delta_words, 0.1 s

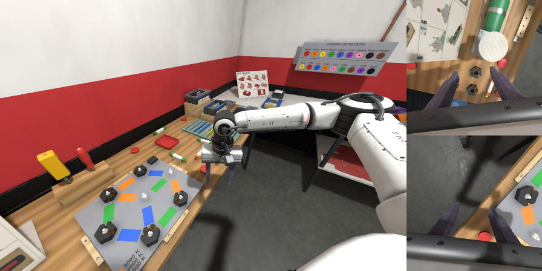R 60 448 340, 0 100 0, -100 0 6, 68. L -629 310 -230, 0 100 0, 99 0 -16, 74. Base. Head -26 34. Camera 543, 0 56 83, 100 0 0

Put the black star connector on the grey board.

R right 0 L left 8 down 5 near 36 ccw 9 B500500500
